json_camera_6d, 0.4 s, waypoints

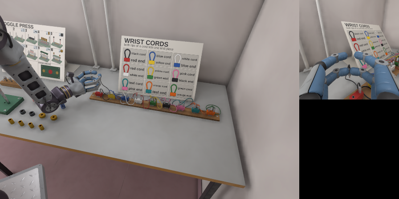R -263 -114 857, 69 -49 53, 73 51 -47, 15, tips 19 -11 141, 18 20 144, -18 9 131, -18 -8 130. Camera 622, 3 -74 -67
{"arm": {"position": [-0.263, -0.114, 0.857], "rotation": [0.041, -0.708, -0.705, 0.725, 0.507, -0.466], "gripper": 0.015, "thumb": [0.019, -0.011, 0.141], "index": [0.018, 0.020, 0.144], "middle": [-0.018, 0.009, 0.131], "ring": [-0.018, -0.008, 0.130]}}

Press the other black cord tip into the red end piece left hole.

{"arm": {"position": [-0.270, -0.092, 0.859], "rotation": [0.037, -0.746, -0.665, 0.733, 0.472, -0.489], "gripper": 0.015, "thumb": [0.019, -0.010, 0.140], "index": [0.018, 0.020, 0.144], "middle": [-0.018, -0.017, 0.111], "ring": [-0.018, 0.017, 0.111]}}
